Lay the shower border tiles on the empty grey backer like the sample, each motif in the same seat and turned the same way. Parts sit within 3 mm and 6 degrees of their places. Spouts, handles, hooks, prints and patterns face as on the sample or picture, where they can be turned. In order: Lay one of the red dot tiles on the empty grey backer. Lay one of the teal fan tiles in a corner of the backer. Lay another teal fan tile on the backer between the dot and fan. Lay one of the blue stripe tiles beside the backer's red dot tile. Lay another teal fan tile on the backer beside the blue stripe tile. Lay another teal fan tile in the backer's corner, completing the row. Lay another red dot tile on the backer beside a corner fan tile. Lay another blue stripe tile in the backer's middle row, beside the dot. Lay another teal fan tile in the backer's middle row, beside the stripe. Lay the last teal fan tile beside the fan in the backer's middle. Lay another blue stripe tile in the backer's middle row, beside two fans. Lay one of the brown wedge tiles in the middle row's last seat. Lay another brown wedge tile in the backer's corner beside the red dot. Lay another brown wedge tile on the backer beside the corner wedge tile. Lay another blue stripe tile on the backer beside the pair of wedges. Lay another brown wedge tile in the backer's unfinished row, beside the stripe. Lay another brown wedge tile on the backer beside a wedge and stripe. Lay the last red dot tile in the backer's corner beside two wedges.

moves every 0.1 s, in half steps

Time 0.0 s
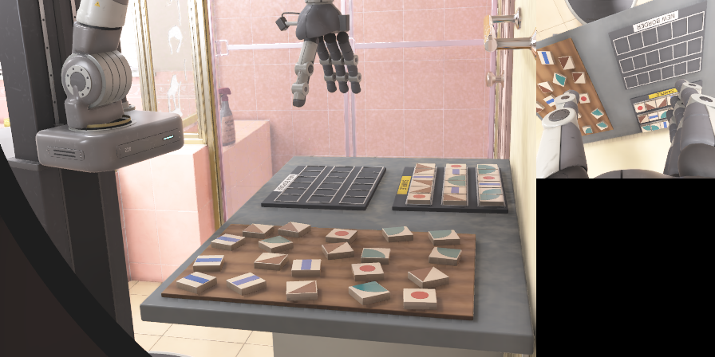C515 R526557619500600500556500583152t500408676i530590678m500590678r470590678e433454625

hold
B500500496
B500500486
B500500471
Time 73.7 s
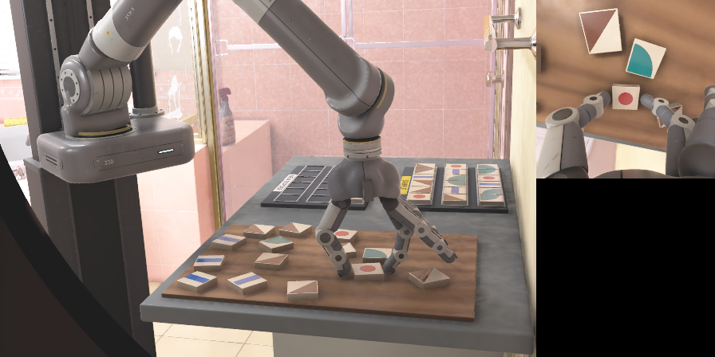C515 R535613517502600500600498500052t500461676i530624657m500537678r470625657e468487563

hold
hold
Rt500505500m500494500
R500502500
Rt500505500m500494500
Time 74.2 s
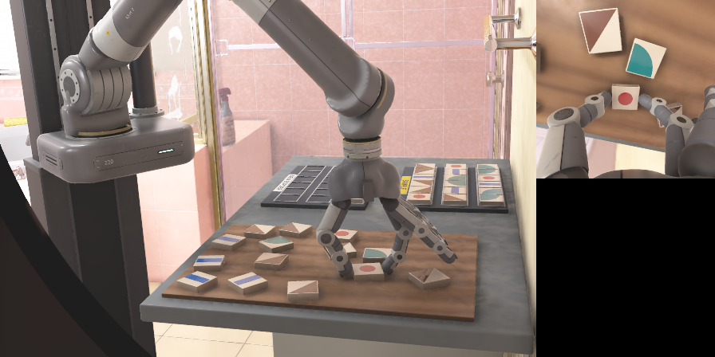C515 R535613517502600500600498500045t500464676i530624657m500532679r470625657e468487563

Rt500505500m500499500
R500502500t500502499i500500501m500496499r500499501
Rt500504499i500497503m500493498r500494505
R500492500i500493506r500493506
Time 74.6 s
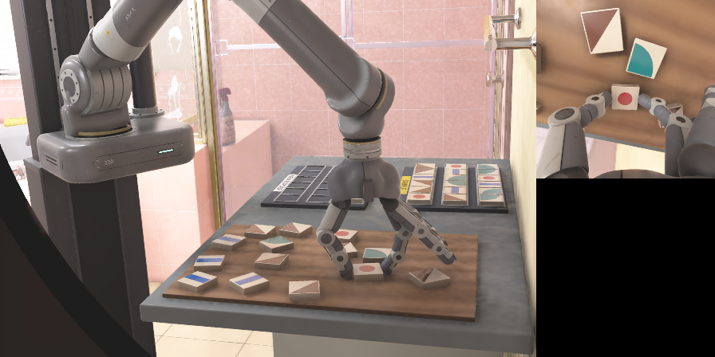C515 R535613517502600500600498500043t500465676i530623658m500531678r470622659e468487563

R500478500t500505499i500493506m500493498r500492506
R501462515i500492506r500492506
R501452542i500492506r500492506
R501456571500502500500i500492506r500492505
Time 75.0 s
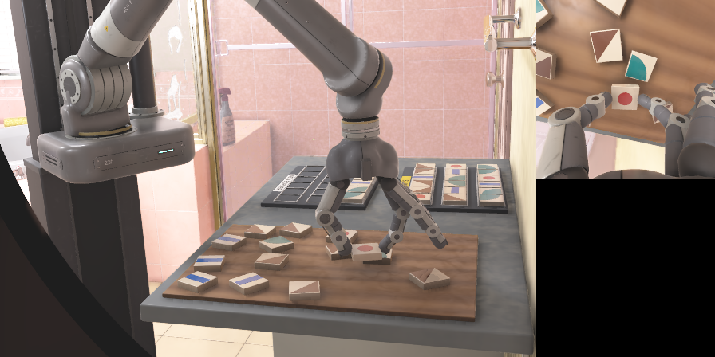C515 R536605523503600500600497500043t500465676i530613666m500531678r470612667e465482567

R503472592500504500500i500492505r500493504
R505486600501506502500
R505494605501506502500r500497502
R503498606i500498501
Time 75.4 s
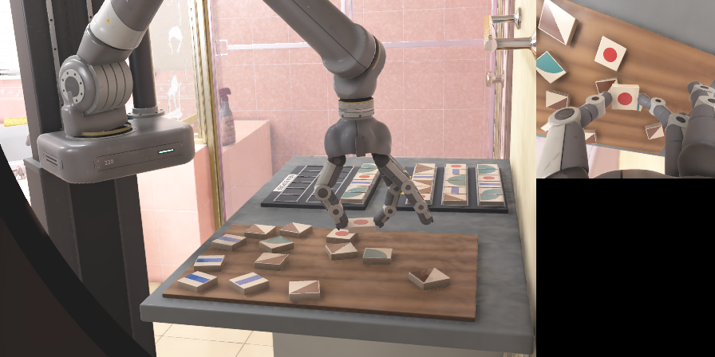C515 R536602546502600499600498496043t500465676i530607670m500531678r470606670e464474578

R503498606500504500500
R505498605502506499500
R505500605503506501500
R504500603501504502500
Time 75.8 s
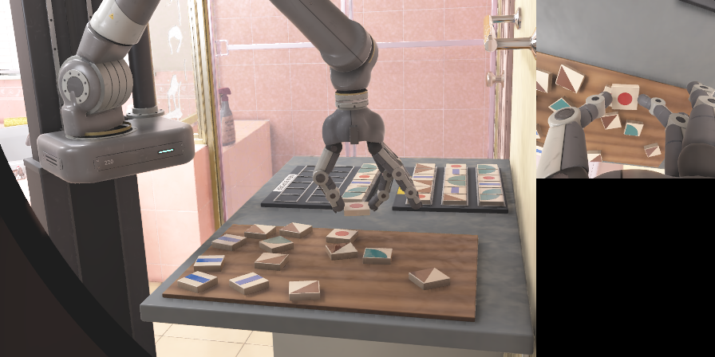C515 R537602569502600500600498492043t500465676i530606670m500531678r470605671e463469589

R504498603500504500500
R503500606500504500500
R503500606502504499500
R504500603503506501500
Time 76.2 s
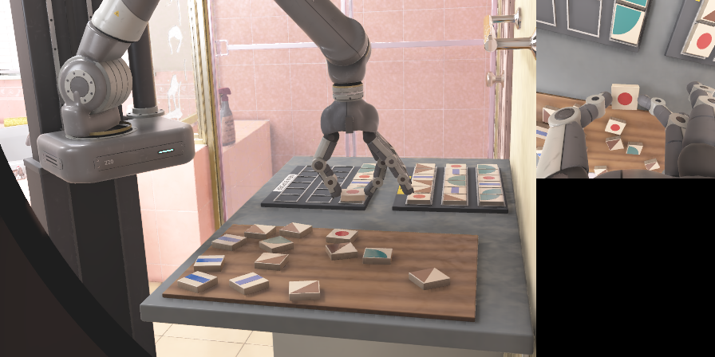C515 R537602592502600500599498489043t500465676i530606670m500531678r470605671e463467599

R504498603501506502500
R505498605500504500500
R503500606500504500500
R504500603502504499500
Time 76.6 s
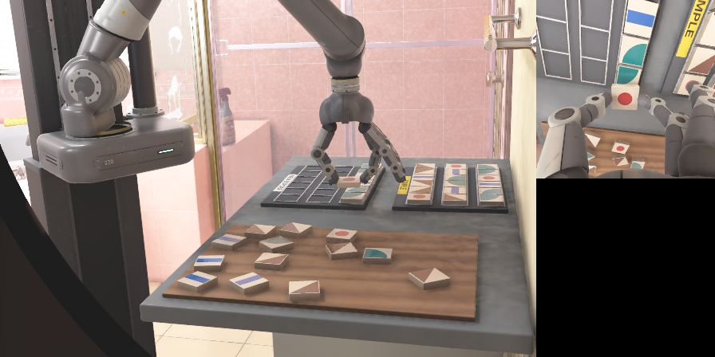C515 R538602615502600499599498485043t500465676i530606670m500531678r470605671e464466609

R504500603502504499500
R505498605500506500500
R503498606500506500500
R503500606500504500500
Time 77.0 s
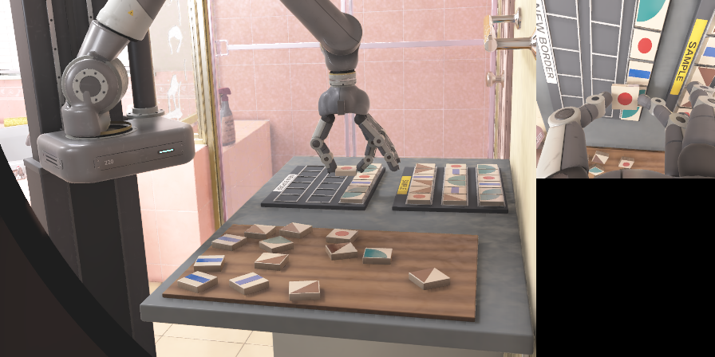C515 R539602635502600499598498481043t500465676i530606670m500531678r470605671e465467618

R502500604502504499500
R504500603502504499500
R505500605500504500500
R503502606500506500500
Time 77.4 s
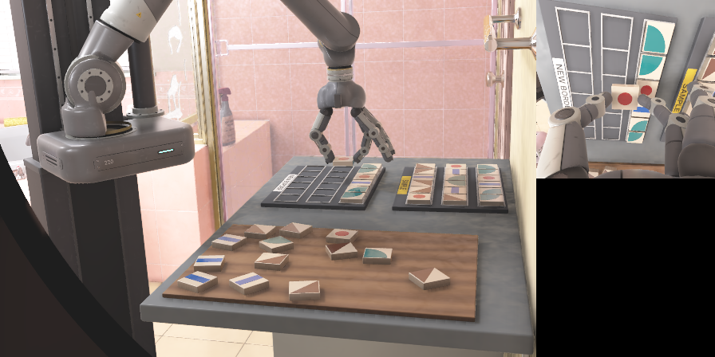C515 R540602661502600499597498477043t500465676i530606670m500531678r470605671e468470629

R503504606
R503510597502504499500
R503518588502506499500
R501524566
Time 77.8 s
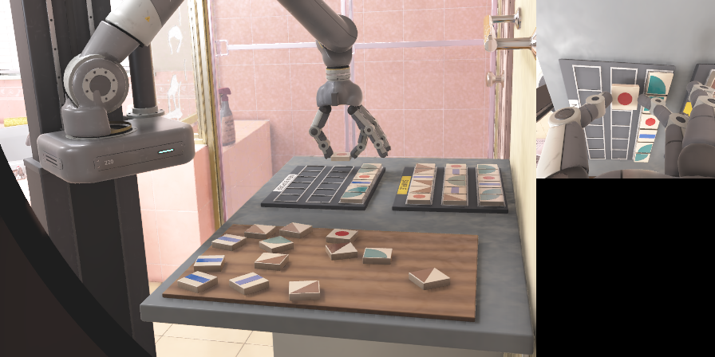C515 R540605682502600499596498473043t500465676i530606670m500531678r470605671e471476639

R501526538502502499500
R501520511
R500508500
hold
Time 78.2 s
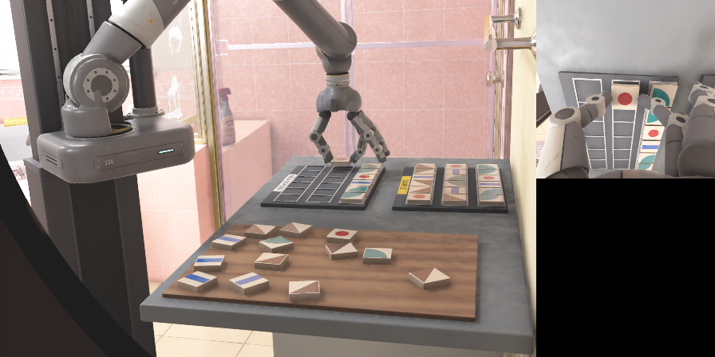C515 R540609685502600500596498473043t500465676i530606670m500531678r470605671e473479643

R500500500500500500500
hold
hold
hold
R499500498
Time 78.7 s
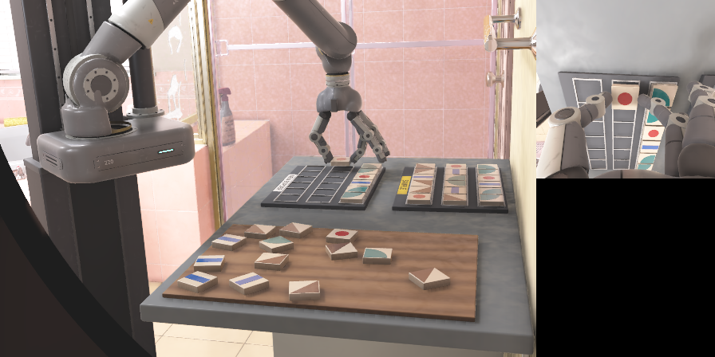C515 R540609685502600500596498473043t500465676i530606670m500531678r470605671e473479643

R501504497
R502510499
R500514500
R500512500
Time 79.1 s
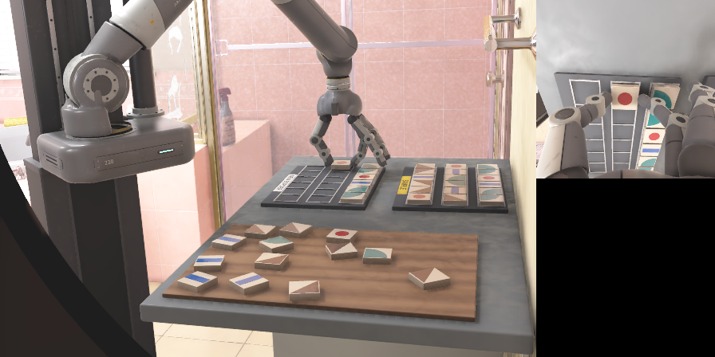C515 R540611685502600500596498473043t500465676i530606670m500531678r470605671e474480643

R500508500
R499506498
R499504498
R500502500
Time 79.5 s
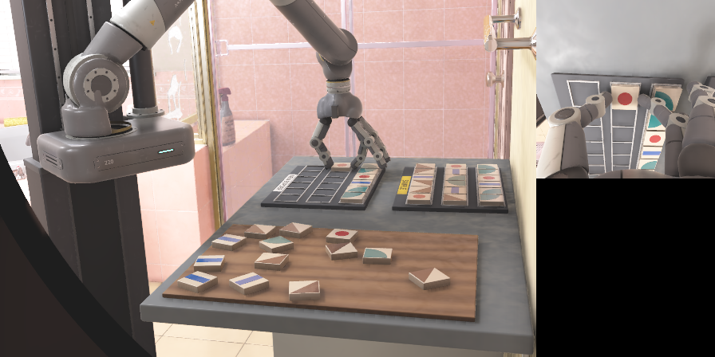C515 R540613685502600500596498473043t500465676i530606670m500531678r470605671e475481643

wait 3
Rt500503499m500497499
Rt500501500m500499500
Rt500498500m500501500
Rt500497500m500502500
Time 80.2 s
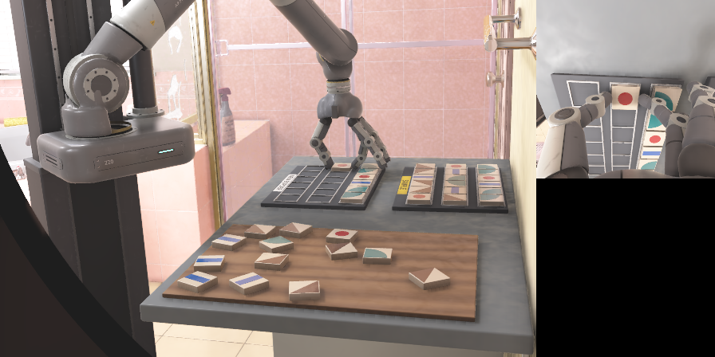C515 R540613685502600500596498473045t500464676i530606670m500532678r470605671e475481643

Rt500496500m500503500
hold
Ri500507496m500503500r500507496
Ri500512492r500513491
Ri500514490r500515490
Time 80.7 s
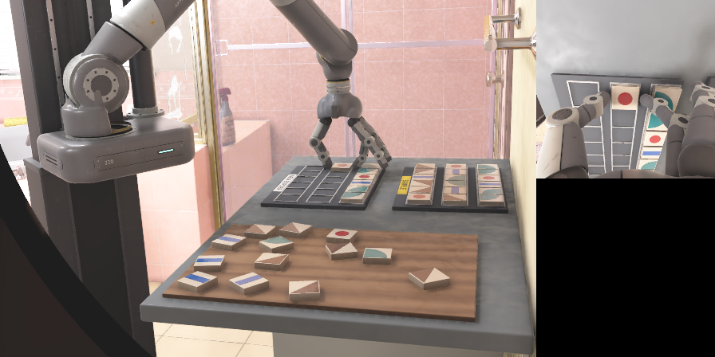C515 R540613685502600500596498473051t500461676i530609669m500535678r470609669e475481643

Ri500512491r500512491
Ri500508494r500508494
Ri500504496
Rr500502498
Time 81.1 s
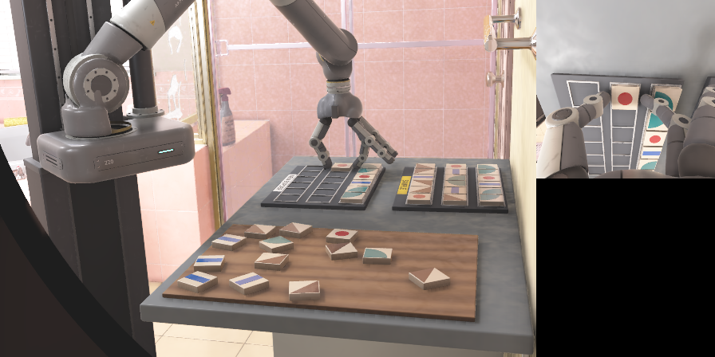C515 R540613685502600500596498473052t500461676i530624658m500536678r470623658e475481643

R499492498i500501499
R499476498i500503497
R493464486500504500500i500503497r500503497
R480456459500508500500i500505496
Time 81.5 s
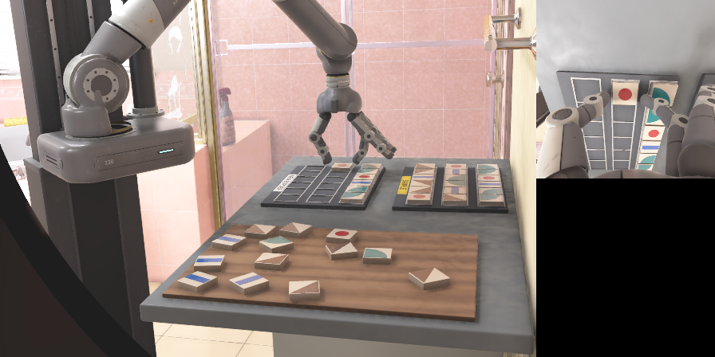C515 R540609684502600500596498472052t500461676i530621661m500536678r470622659e472478642

R467460432498514501500
R458472414500520500500i500505496
R453488405500524500500i500504496
R452496401498526501500i500502498
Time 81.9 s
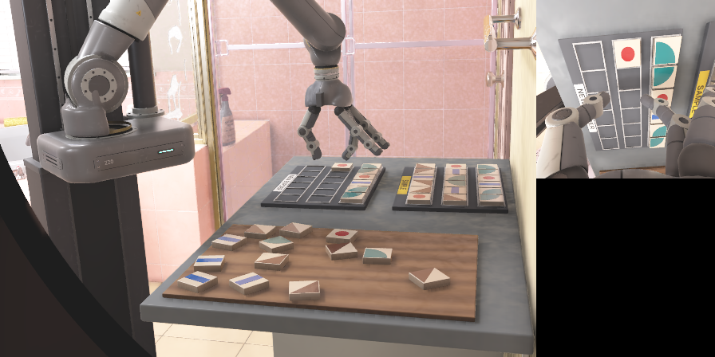C515 R531602666503600500591497458052t500461676i530624658m500536678r470622659e463468633

R452498401499526503500
R453498400501526502500
R453500400500526500500
R452500401498526501500
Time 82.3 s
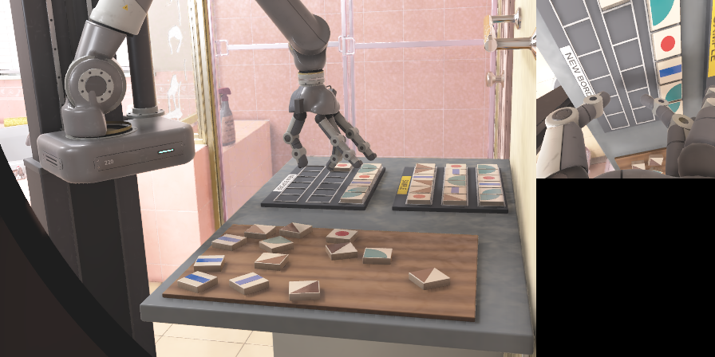C515 R521602644503600499581498441052t500461676i530625657m500536678r470622659e454461624

R452500401498526501500
R453500400498526501500
R452500401499524503500
R452500401499524503500
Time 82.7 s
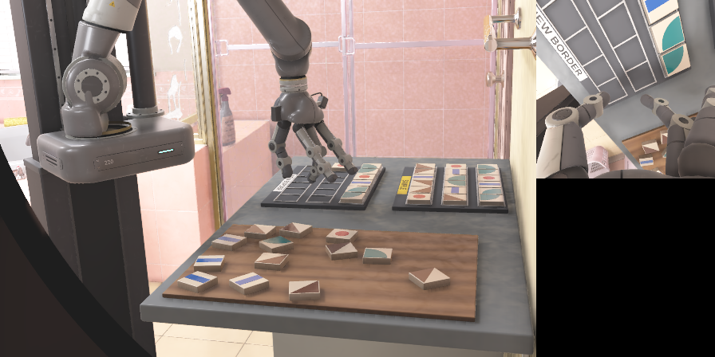C515 R512602624502600499569498428052t500461676i530625657m500536678r470622659e447457617

R452500403498526501500
R452498401498526501500
R452498401500526500500
R454500402500526500500
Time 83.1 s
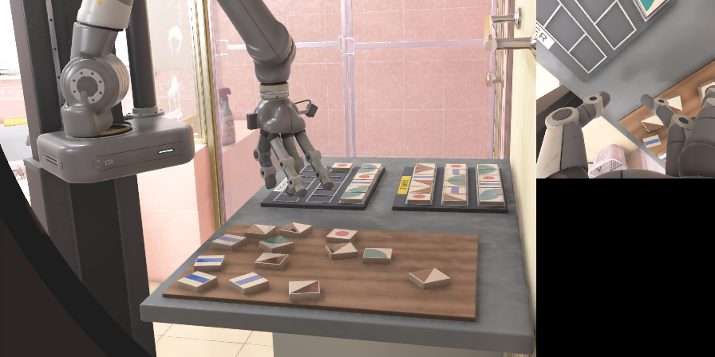C515 R500602600502600499551498414052t500461676i530625657m500536678r470622659e440454611

R452500401498526501500
R454500402498526501500
R452500401498526501500
R453500400498524501500
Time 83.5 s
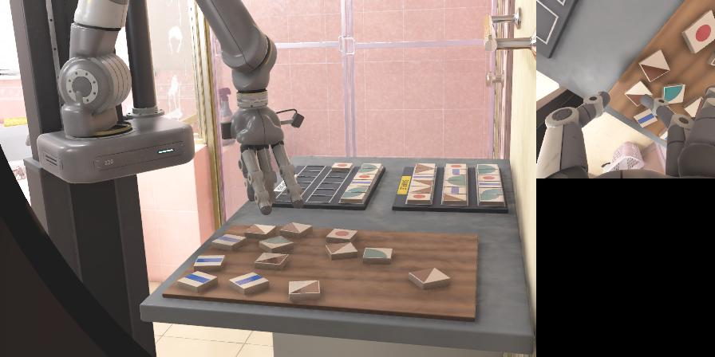C515 R490602578501600498533498406052t500461676i530625657m500536678r470622659e436453605

R453500400498524501500
R453500400498526501500e507504479
R452502401498526501500
R452504403498526501500
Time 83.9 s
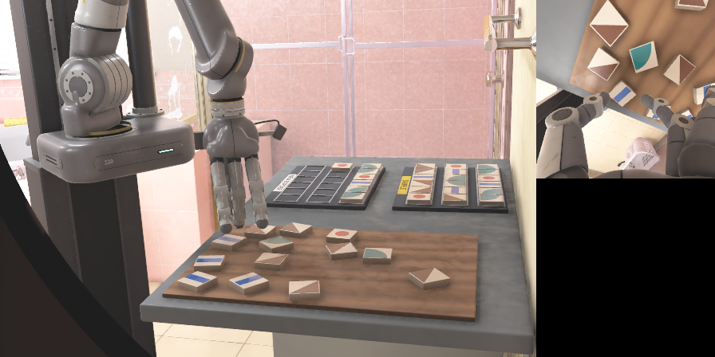C515 R481602559501600498517498401052t500461676i530625657m500536678r470622659e437454600

R453506405498526501500
R456512410498526501500
R467518429498522501500
R480524459498516501500
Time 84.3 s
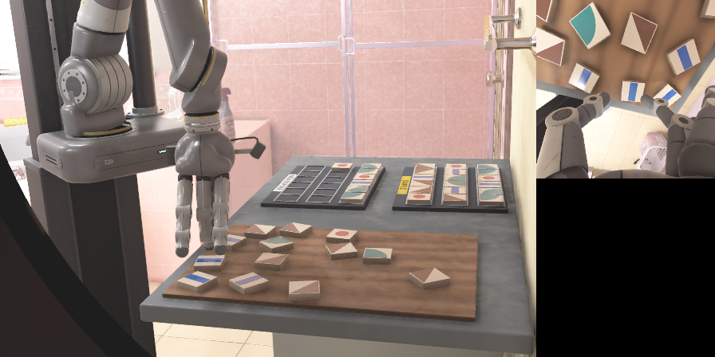C515 R470605537500600498495498400052t500461676i530625657m500536678r470622659e441457591

R491520482498508501500
R498510496
hold
R500500500500500500500
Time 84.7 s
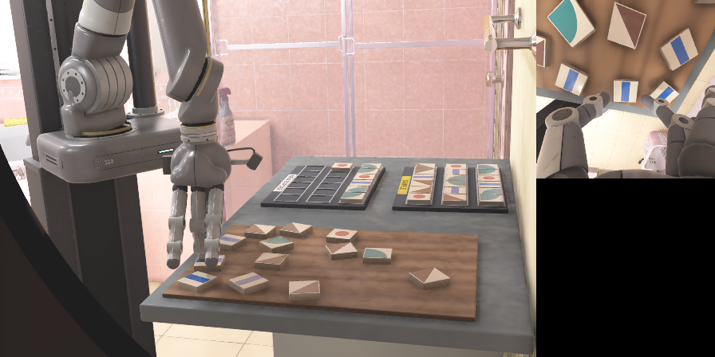C515 R469607535500600498492498400052t500461676i530625657m500536678r470622659e443459588

hold
R500500500
hold
hold
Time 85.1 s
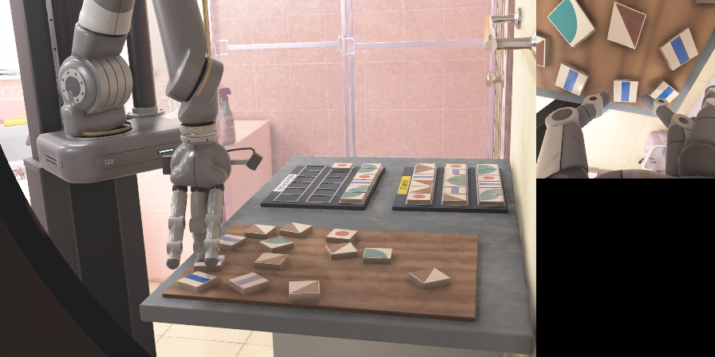C515 R469607535500600498491498400052t500461676i530625657m500536678r470622659e443459588

R500508500
R503518501
R503522501
R500518500
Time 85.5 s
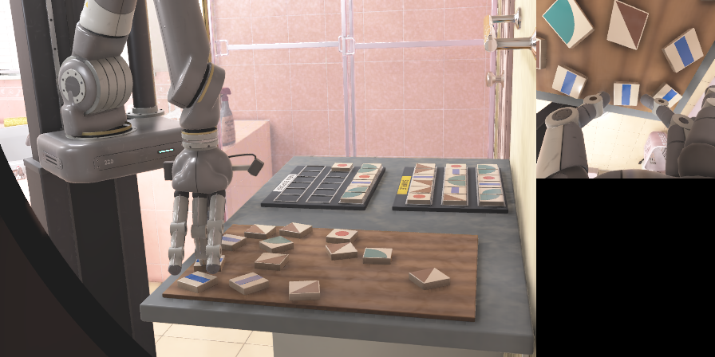C515 R470611535499600498492498400052t500461676i530625657m500536678r470622659e445460587

R499512498
R500510500
R500508500
R500506500
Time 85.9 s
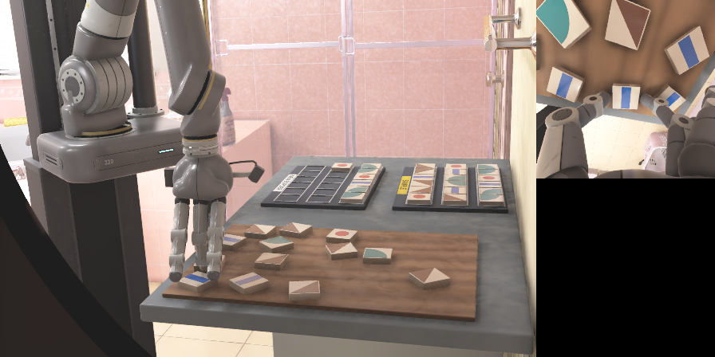C515 R470613535499600498491498400052t500461676i530625657m500536678r470622659e447461585

hold
hold
Rt500503500m500497500r500502498
Rt500505500m500495500
Rm500495500
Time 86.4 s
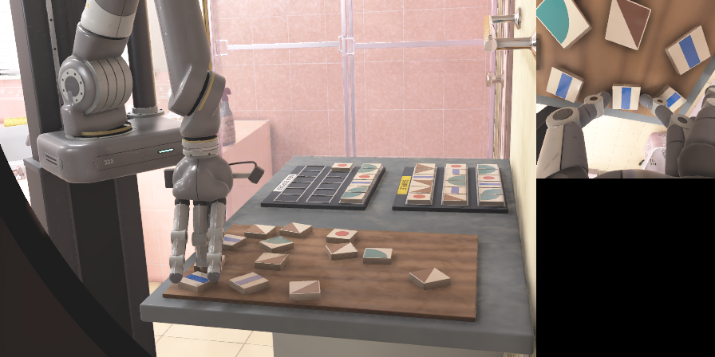C515 R470613535500600498491498400049t500462676i530625657m500534678r470622660e447461585

Rt500505500m500495500
Rt500505500m500496500
Rt500502499i500499501m500497499
R500500500t500504499i500494505m500494498r500500499
R500488500i500493506r500497502
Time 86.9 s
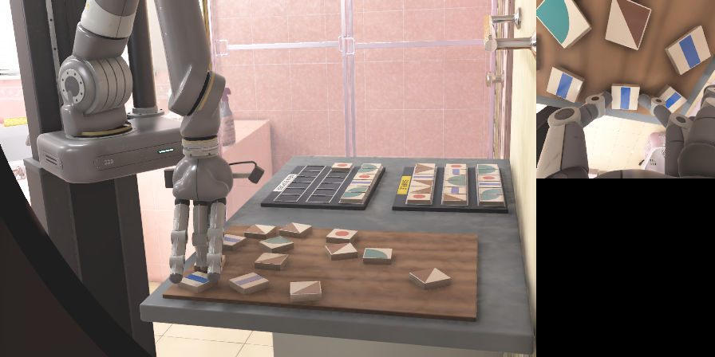C515 R470613535500600498492498400043t500465676i530622659m500531678r470619662e447461585

R501472502t500505499i500493506m500493498r500496503
R510460520500498500500i500492506r500498502
R519454544500492500500i500492506m500494499
R533462566500484500500i500493505r500501499
